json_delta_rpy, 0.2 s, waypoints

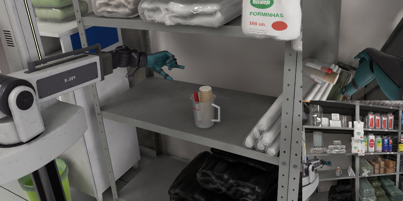R 218 643 849, 90 8 -43, -7 100 4, 64, tips 15 -10 122, 15 103 119, 7 36 86, -8 31 78, -18 33 70. Camera 978 -491 1400, -56 70 -44, 81 58 -11

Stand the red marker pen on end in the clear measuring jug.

{"done": true}
